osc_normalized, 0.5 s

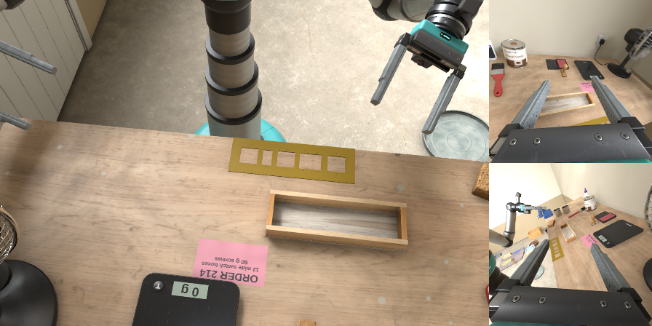R 427 -222 274, 19 94 -28, 85 -30 -43, 80. L 370 330 243, 87 -37 -33, -26 -91 32, 80. Camera 850 158 834, -52 -8 -85, -13 99 -2

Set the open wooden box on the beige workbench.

[-0.009, -0.080, 0.000, 0.000, 0.000, -0.051, -1.00, 0.077, 0.038, -0.103, 0.078, 0.136, 0.027, 0.16]
